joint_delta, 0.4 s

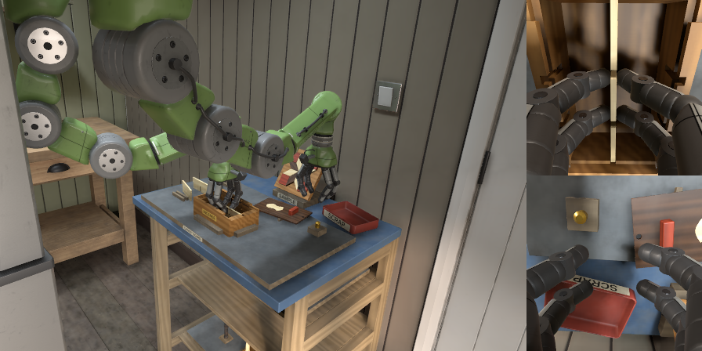R joints -6 43 9 56 126 139 41, 650 -135 919, 0 0 -100, -3 100 0, 41, tips 18 -29 147, 18 29 147, -18 29 147, -18 -29 147. L joints -20 -15 61 63 127 138 143, 463 62 862, 1 0 -100, -100 8 -1, 3, tips 18 8 147, 18 -10 146, -18 -10 147, -18 9 146. Torso joints 719. Base. Camera -212 -707 1347, 69 63 -35, 69 -72 5

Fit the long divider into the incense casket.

R500499501501499501499501t500500499i500500500m500500500r500500500 L499498510498492511493523t500513500i500487500m500488500r500513500 B500500500
